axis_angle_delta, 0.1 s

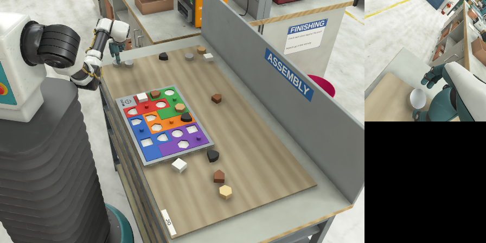R 605 -97 55, 0 0 -100, 84 55 0, 51, tips 15 14 124, 24 79 125, 6 80 125, -10 40 66, -21 39 59. Base. Camera -797 -688 1021, 72 14 -68, 19 -98 0

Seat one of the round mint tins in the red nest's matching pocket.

position: 0.1 0.0 -0.3; gripper: 5.0; thumb: 0.0 0.0 0.0; index: 0.0 0.0 0.0; middle: 0.0 -0.1 0.0; ring: 0.0 0.0 0.0; little: 0.0 0.0 0.0
base: 0.0 0.0 0.0
